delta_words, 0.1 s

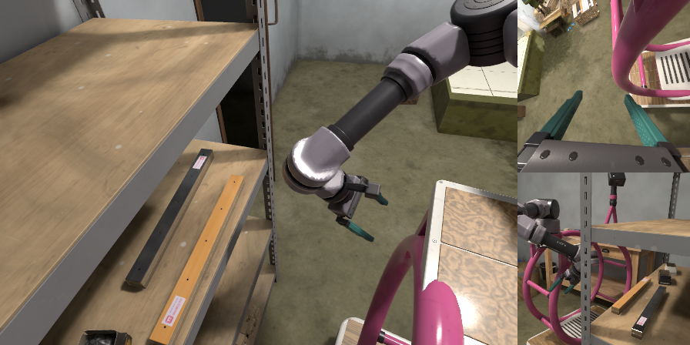R 226 568 401, 66 75 2, -48 44 -76, 80. Camera 560, -5 70 71, 100 7 0

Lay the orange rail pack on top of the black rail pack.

R left 2 up 3 near 1 tipnear 1 cw 4 tipleft 1
